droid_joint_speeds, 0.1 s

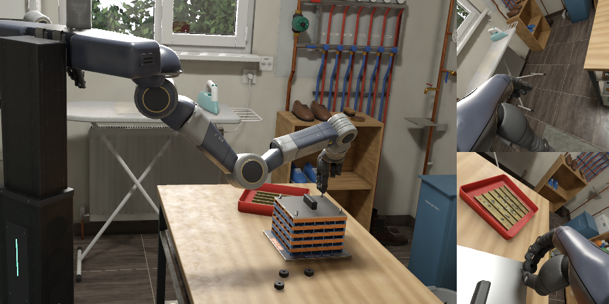R joints 51 55 -22 53 51 -87 -60, 557 -474 158, 0 0 -100, 86 51 0, 19, tips 15 29 124, 24 62 125, 6 63 125, -10 43 56, -22 42 51. L joints -94 -66 144 125 79 -113 18, 336 357 363, 0 0 -100, -100 0 0, 96, tips 15 12 123, 21 -106 124, 4 -106 125, -13 -107 122, -28 -104 102. Torso joints 657. Base. Camera -1060 -1127 746, 82 50 -28, 54 -84 6

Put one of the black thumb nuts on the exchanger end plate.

[-0.01, -0.01, 0.00, -0.04, 0.00, 0.04, -0.03, 0.96, 0.000, 0.000, 0.000, 0.000, 0.000, 0.000, 0.000, 0.000, 0.000, 0.000, 0.000, 0.000, 0.000, 0.000, 0.000, 0.00, 0.00, 0.00, 0.00, 0.00, 0.00, 0.00, 0.00, 0.000, 0.000, 0.000, 0.000, 0.000, 0.000, 0.000, 0.000, 0.000, 0.000, 0.000, 0.000, 0.000, 0.000, 0.000, 0.000, 0.000, 0.000, 0.00]
